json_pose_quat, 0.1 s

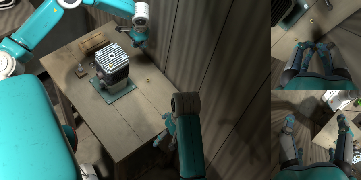R 454 -160 318, 0 0 -100, -1 100 0, 126, tips 0 -73 123, 72 0 123, 0 72 123, -72 0 123. L 582 330 153, 7 9 -99, -31 95 7, 9, tips 0 11 122, 12 0 122, 0 -12 122, -11 0 122. Base. Camera 94 -497 1399, 26 43 -86, 89 -45 4
{"right": {"position": [0.454, -0.160, 0.318], "rotation": [0.001, 0.003, -1.000, 0.000], "gripper": 0.126, "thumb": [0.000, -0.073, 0.123], "index": [0.072, 0.000, 0.123], "middle": [0.000, 0.072, 0.123], "ring": [-0.072, 0.000, 0.123]}, "left": {"position": [0.582, 0.330, 0.153], "rotation": [0.043, -0.154, 0.986, 0.041], "gripper": 0.009, "thumb": [0.000, 0.011, 0.122], "index": [0.012, 0.000, 0.122], "middle": [0.000, -0.012, 0.122], "ring": [-0.011, 0.000, 0.122]}, "base": [0.000, 0.000, 0.000]}

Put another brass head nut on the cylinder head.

{"right": {"position": [0.453, -0.160, 0.318]}, "left": {"position": [0.577, 0.330, 0.204], "rotation": [0.038, -0.179, 0.982, 0.039], "gripper": 0.000, "thumb": [0.000, 0.003, 0.118], "index": [0.001, 0.000, 0.116], "middle": [0.000, 0.000, 0.115], "ring": [0.001, 0.000, 0.116]}}
